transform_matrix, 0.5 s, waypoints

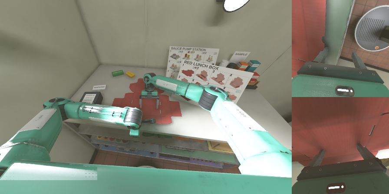R 571 5 18, -46 0 -89, 1 -100 0, 110. L 389 71 8, 16 0 -99, -99 3 -16, 80. Base. Head 3 47. Camera 133 5 598, 68 4 -74, 5 -100 0
right matrix: 0.887 0.007 -0.462 0.571 0.007 -1.000 -0.003 0.005 -0.462 0.000 -0.887 0.018; gripper: 0.110
left matrix: -0.033 -0.986 0.165 0.389 -0.999 0.034 0.000 0.071 -0.005 -0.165 -0.986 0.008; gripper: 0.080
base: 0.000 0.000 0.000
head: 0.054 0.826

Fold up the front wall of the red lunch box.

right matrix: 0.884 0.011 -0.467 0.567 0.009 -1.000 -0.005 0.005 -0.467 0.000 -0.884 0.005
left matrix: -0.028 -0.986 0.166 0.415 -1.000 0.028 -0.002 0.071 -0.003 -0.166 -0.986 0.038
